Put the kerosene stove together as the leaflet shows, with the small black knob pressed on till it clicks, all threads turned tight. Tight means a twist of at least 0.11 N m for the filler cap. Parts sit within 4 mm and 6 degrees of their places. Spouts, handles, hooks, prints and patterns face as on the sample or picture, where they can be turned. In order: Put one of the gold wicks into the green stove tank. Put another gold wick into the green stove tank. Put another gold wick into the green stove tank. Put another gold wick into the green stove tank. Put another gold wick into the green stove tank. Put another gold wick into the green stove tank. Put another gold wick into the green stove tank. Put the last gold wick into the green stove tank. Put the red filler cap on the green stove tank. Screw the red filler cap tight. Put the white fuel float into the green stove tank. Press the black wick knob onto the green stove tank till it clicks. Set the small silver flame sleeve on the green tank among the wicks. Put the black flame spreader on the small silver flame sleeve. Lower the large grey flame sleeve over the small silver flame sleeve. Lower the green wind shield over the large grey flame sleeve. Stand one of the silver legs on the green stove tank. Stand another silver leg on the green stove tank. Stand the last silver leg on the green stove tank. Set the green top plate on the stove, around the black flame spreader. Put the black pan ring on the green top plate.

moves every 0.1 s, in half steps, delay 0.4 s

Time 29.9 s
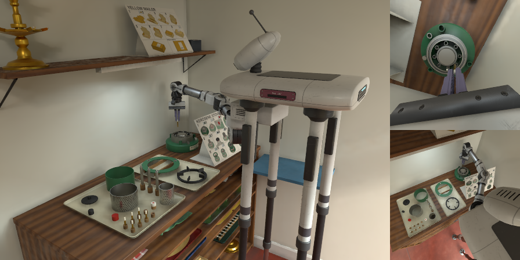C518 R469642735500600497400500501006e536600679

hold
R499520496
R499536496498500501500
R500538497
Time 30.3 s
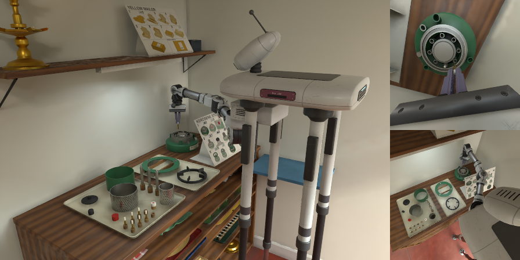C518 R469647738500600498400500502006e534602679

R500530500
R500526500
R500524500
R500530500
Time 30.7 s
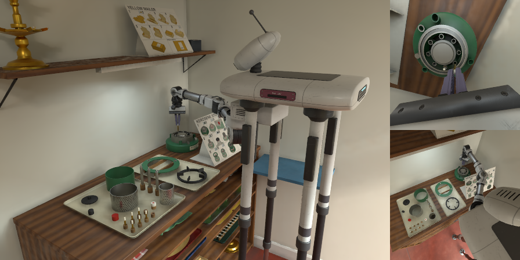C518 R469651738500600498400500502006e535605679

R499538498
R499540498
R499534498
R500522500
